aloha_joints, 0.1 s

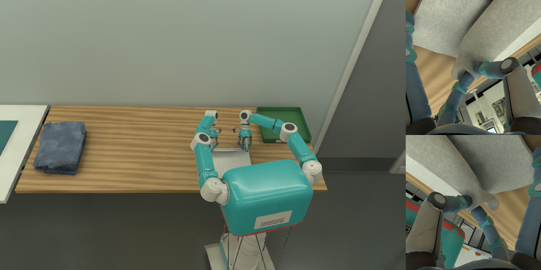R joints 89 24 -75 54 -60 105 -27, 462 -66 64, -57 11 -81, -21 -98 1, 2, tips 0 -10 120, 83 0 118, 0 5 118, -84 0 118. L joints 96 21 -94 37 -57 113 -67, 500 151 66, -57 12 -81, -21 -98 0, 3, tips 0 9 119, 82 0 118, 0 -7 119, -83 0 118. Torso joints 355. Base. Camera -868 611 1643, 68 -20 -71, -24 -97 4
[1.679, 0.365, -1.649, 0.648, -0.999, 1.980, -1.173, 0.02, 0.000, 0.009, 0.119, 0.082, 0.000, 0.118, 0.000, -0.007, 0.119, -0.083, 0.000, 0.118, 1.556, 0.414, -1.301, 0.944, -1.043, 1.826, -0.474, 0.02, 0.000, -0.010, 0.120, 0.083, 0.000, 0.118, 0.000, 0.005, 0.118, -0.084, 0.000, 0.118, 0.355, 0.000, 0.000, 0.000]

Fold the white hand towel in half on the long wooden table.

[1.682, 0.371, -1.648, 0.651, -1.002, 1.976, -1.178, 0.36, 0.000, 0.031, 0.124, 0.096, 0.000, 0.109, 0.000, -0.031, 0.124, -0.095, 0.000, 0.110, 1.559, 0.424, -1.301, 0.958, -1.045, 1.825, -0.469, 0.36, 0.000, -0.030, 0.123, 0.095, 0.000, 0.109, 0.000, 0.031, 0.124, -0.096, 0.000, 0.109, 0.355, 0.000, 0.000, -0.001]
